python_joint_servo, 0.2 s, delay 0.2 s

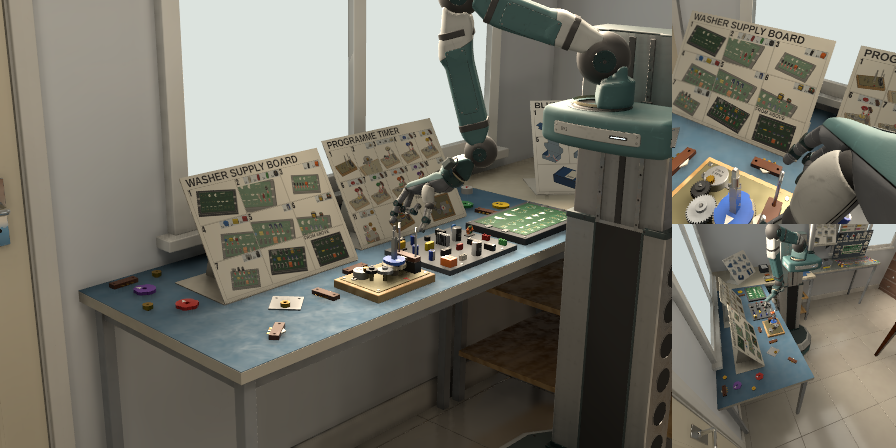R joints 56 61 135 -62 44, 320 -328 919, 51 0 -86, 0 -100 1, 51, tips 15 1 124, 16 92 125, 6 43 74. Torso joints 826. Base. Camera 1975 1151 1625, -66 -69 -31, -72 69 -1
arm.servo_j([0.981, 1.062, 2.348, -1.085, 0.766])
arm.gripper.move(0.051)
arm.move_thumb(0.015, 0.001, 0.124)
arm.move_index(0.016, 0.092, 0.125)
arm.move_middle(0.006, 0.043, 0.074)
torso.move(0.826)
base.move(0.000, 0.000, 0.000)

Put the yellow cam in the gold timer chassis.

arm.servo_j([1.141, 1.020, 2.356, -1.065, 0.796])
arm.move_thumb(0.016, 0.001, 0.124)
arm.move_index(0.016, 0.093, 0.125)
arm.move_middle(0.006, 0.044, 0.074)
